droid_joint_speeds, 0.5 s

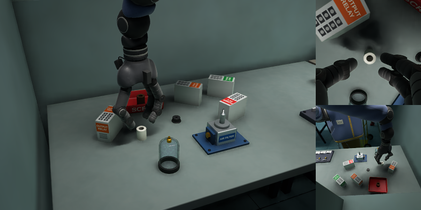R joints 119 -2 -113 99 -62 25 -82, 650 217 70, -1 -1 -100, 6 -100 1, 41, tips 0 -32 176, 15 31 178, -15 31 178. Torso joints 576. Camera 85 581 482, 70 -53 -48, -61 -79 -1

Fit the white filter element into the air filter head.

[-0.07, -0.02, -0.06, 0.01, 0.06, -0.08, 0.02, 0.73, 0.000, 0.000, 0.000, 0.000, 0.000, 0.000, 0.000, 0.000, 0.000, 0.000]
